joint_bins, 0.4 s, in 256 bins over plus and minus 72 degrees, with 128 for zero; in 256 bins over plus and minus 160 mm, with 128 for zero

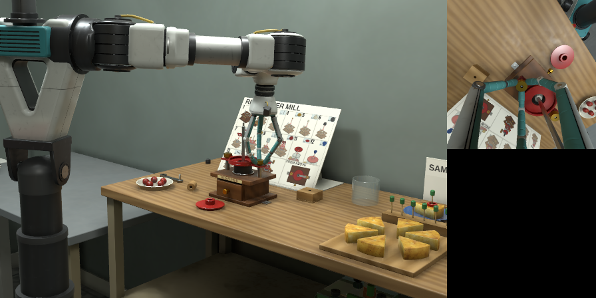R joints 84 71 -94 104 87 -79 -46, 534 -439 132, 2 5 -100, 19 98 5, 20, tips 0 -16 198, 14 8 199, -14 8 199. Torso joints 510. Base. Camera -1251 -803 566, 94 25 -21, 26 -96 1

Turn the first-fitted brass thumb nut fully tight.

128 128 128 128 128 128 137 39 128 128 128 128 128 128 128 128 128 128 128 128 128
